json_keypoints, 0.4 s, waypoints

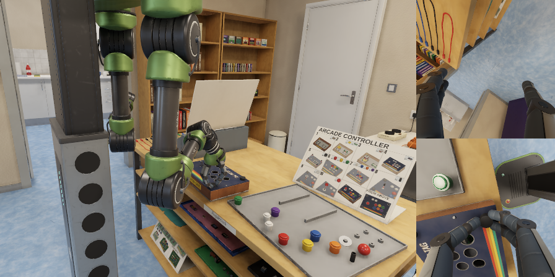R 354 -55 875, -1 0 -100, -98 19 1, 13, tips 0 -17 143, 12 13 145, -12 14 145. L 166 595 941, 16 53 -83, -85 -36 -39, 126, tips 0 75 145, 12 -74 147, -12 -74 147. Base. Camera -236 -837 1366, 55 78 -29, 82 -57 4
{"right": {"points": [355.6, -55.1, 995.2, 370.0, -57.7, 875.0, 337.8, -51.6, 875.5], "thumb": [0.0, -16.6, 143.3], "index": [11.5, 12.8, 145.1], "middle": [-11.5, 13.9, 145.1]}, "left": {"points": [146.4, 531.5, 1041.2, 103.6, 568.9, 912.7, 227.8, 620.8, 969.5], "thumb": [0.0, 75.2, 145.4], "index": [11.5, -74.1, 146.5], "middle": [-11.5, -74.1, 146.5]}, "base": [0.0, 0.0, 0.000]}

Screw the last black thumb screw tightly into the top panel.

{"right": {"points": [354.3, -55.5, 996.8, 359.9, -63.8, 876.8, 348.8, -46.7, 876.8], "thumb": [0.0, -17.5, 143.3], "index": [11.5, 11.8, 145.1], "middle": [-11.5, 13.0, 145.2]}, "left": {"points": [146.1, 532.1, 1040.7, 103.4, 569.5, 912.2, 227.5, 621.4, 969.1]}, "base": [0.1, 0.2, 0.000]}
